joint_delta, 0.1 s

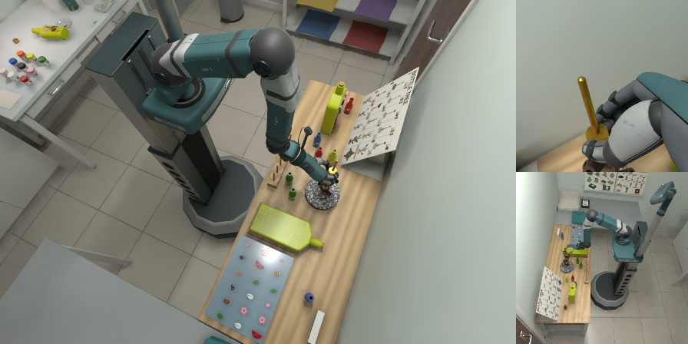R joints 1 58 125 -62 64, 584 27 260, 56 53 -64, 68 -73 -2, 21, tips 14 28 124, 21 63 125, 4 64 125. Torso joints 858. Base. Camera 550 -422 1163, -21 35 -91, 91 41 -6

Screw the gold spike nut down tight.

R501488501527483485t501509498i500494498m500497499 B500500500
